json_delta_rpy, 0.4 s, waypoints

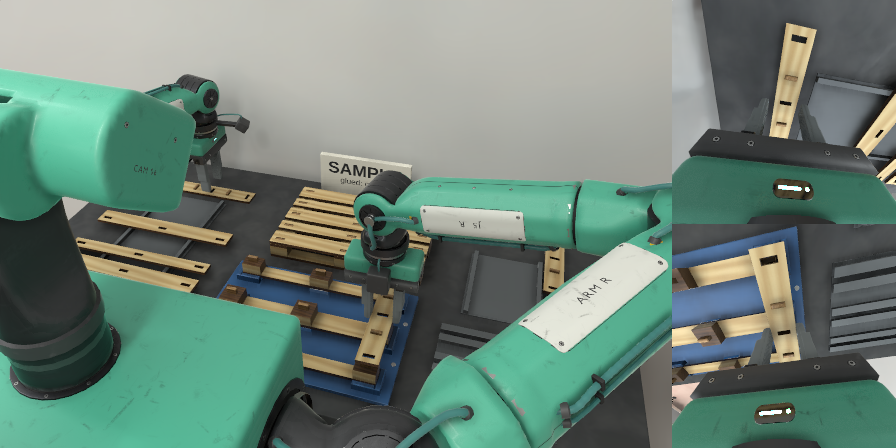R 472 -163 72, -1 -2 -100, 0 -100 2, 35. L 805 314 30, 0 -1 -100, -100 1 0, 45. Base. Camera -162 -291 731, 76 24 -60, 30 -96 -1

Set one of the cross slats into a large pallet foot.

{"right": {"position": {"x": 0.4, "y": 2.5, "z": -3.2}, "rotation": {"roll": 0.0, "pitch": -0.3, "yaw": 0.4}, "grip": 0.00}, "left": {"position": {"x": 0.6, "y": -0.8, "z": 0.1}}, "base": {"forward": 0.2, "left": -0.3, "turn_left": 0.0}}
